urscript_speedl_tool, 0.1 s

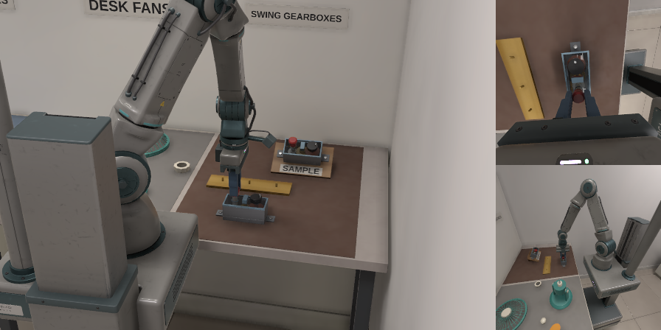R -28 776 1298, 0 100 1, -20 1 -98, 22. Base. Camera 856, 0 48 88, 100 0 0

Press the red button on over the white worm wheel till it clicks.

speedl(in_tool([-0.008, 0.000, 0.033, 0.00, 0.00, 0.00]), a=5)
rq_move(255)
set_base([0.000, 0.000, 0.00])
